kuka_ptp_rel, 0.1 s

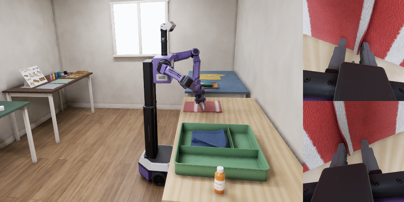R joints 70 41 70 114 -121 -79 23, 438 -115 35, 38 0 -93, 93 0 38, 30. L joints 107 24 27 117 -127 -47 42, 438 172 35, 37 0 -93, -93 0 -37, 30. Torso joints 842. Base. Camera 392 -2423 831, -19 94 -30, 98 19 -4

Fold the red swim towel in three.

R: PTP_REL {A1 -0.02, A2 -0.02, A3 0.02, A4 -0.05, A5 0.02, A6 0.02, A7 -0.05}
L: PTP_REL {A1 -0.02, A2 0.00, A3 0.01, A4 -0.05, A5 0.04, A6 0.04, A7 -0.07}
